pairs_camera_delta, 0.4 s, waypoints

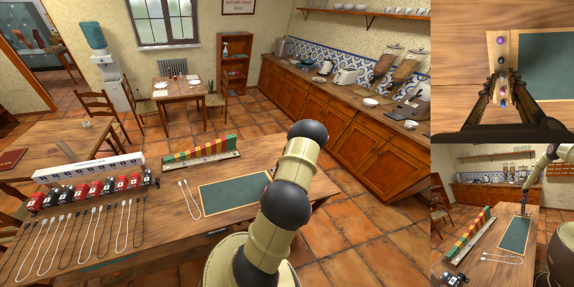R 432 235 1059, 0 73 68, -96 18 -19, 28. Base. Camera 947, 0 -73 -69

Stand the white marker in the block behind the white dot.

position x=+0 y=-1 z=+0 rotation rx=-0.1 ry=+0.0 rz=+0.0 grip=-28 | base forward=+0 left=+0 turn_left=+0.0
